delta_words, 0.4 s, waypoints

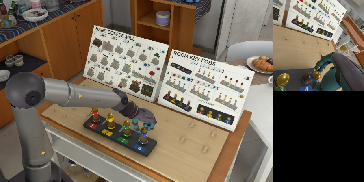R 18 837 815, -1 100 -1, 92 1 40, 28, tips 15 25 124, 24 69 125, 7 68 125, -10 40 66, -21 40 59. Base. Camera 1783, -1 61 79, 100 1 0

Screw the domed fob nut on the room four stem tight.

R right 1 tipaway 1 ccw 25t500500500i500500500r500500500l500499501 B500500500
